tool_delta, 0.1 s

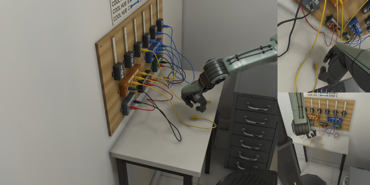R 199 728 1011, 20 98 9, -60 5 80, 7, tips 22 38 129, 24 75 131, 8 53 89, -13 48 80. Base. Camera 780, -3 53 85, 100 6 0

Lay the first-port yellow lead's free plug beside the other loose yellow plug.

R487502511497492500499t500500500i501500500m500500499r500501500 B500500500
